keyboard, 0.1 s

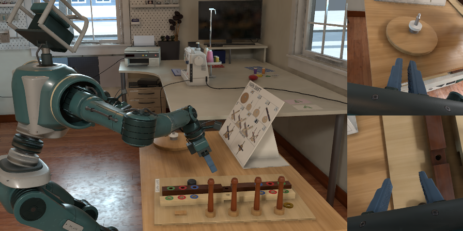R 126 554 1223, 43 90 4, 12 -1 -99, 50. L -179 537 1702, 81 52 -26, -30 -1 -95, 12. Base. Camera 625, 0 29 96, 100 1 0

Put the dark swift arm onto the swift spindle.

R> d6 f2 s17
